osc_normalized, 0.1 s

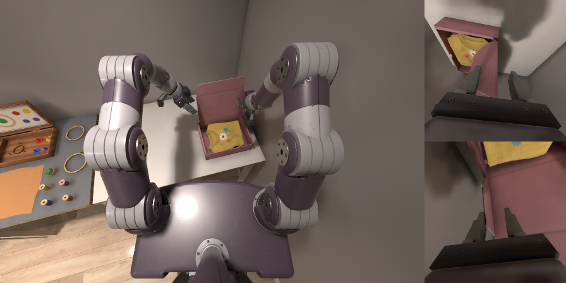R 562 -157 1017, 64 10 -76, -17 99 -1, 41. L 547 96 1008, 11 -47 -88, 97 23 0, 62. Base. Head 0 62. Camera 8 0 1648, 47 0 -88, 0 -100 0

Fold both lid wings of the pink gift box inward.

[0.001, -0.003, 0.000, 0.000, 0.000, 0.000, 0.23, 0.000, 0.000, 0.000, 0.000, 0.000, 0.000, -0.32, 0.000, 0.000, 0.000, 0.000, 0.000]
